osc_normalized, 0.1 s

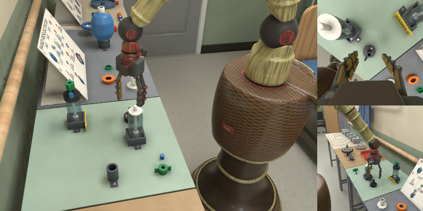R 502 -253 100, 3 -1 -100, 42 -91 2, 80. Camera 976 507 759, -50 -62 -61, -79 61 4

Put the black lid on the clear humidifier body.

[-0.008, 0.000, -0.031, 0.006, 0.006, 0.010, -0.22]
